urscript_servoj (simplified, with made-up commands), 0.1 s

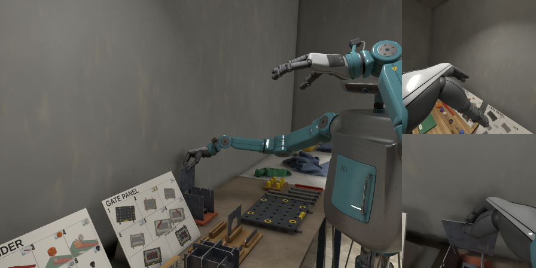R joints 24 60 -4 69 69 -38 41, 573 -589 237, 56 42 -71, 66 -75 7, 0, tips 15 41 124, 21 52 125, 2 53 125. L joints 93 42 -28 121 60 -91 96, 459 149 671, 47 -73 -49, -88 -36 -30, 96, tips 15 12 123, 21 -106 124, 4 -106 125. Torso joints 381. Camera 915 992 686, -25 -95 -17, -97 25 1
right: servoj([0.4258, 1.0457, -0.0750, 1.2019, 1.2071, -0.6575, 0.7172])
right: rq_move(255)
right: set_thumb([0.015, 0.041, 0.124])
right: set_index([0.021, 0.052, 0.125])
right: set_middle([0.002, 0.053, 0.125])
left: servoj([1.6228, 0.7349, -0.4942, 2.1197, 1.0492, -1.5805, 1.6830])
left: rq_move(0)
left: set_thumb([0.015, 0.012, 0.123])
left: set_index([0.021, -0.106, 0.124])
left: set_middle([0.004, -0.106, 0.125])
set_torso([0.381])

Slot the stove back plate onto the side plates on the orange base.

right: servoj([0.4249, 1.0427, -0.0762, 1.1988, 1.2061, -0.6540, 0.7155])
right: set_thumb([0.020, 0.071, 0.109])
right: set_index([0.019, 0.033, 0.115])
right: set_middle([0.005, 0.040, 0.117])
left: servoj([1.6220, 0.7362, -0.4929, 2.1209, 1.0502, -1.5805, 1.6831])
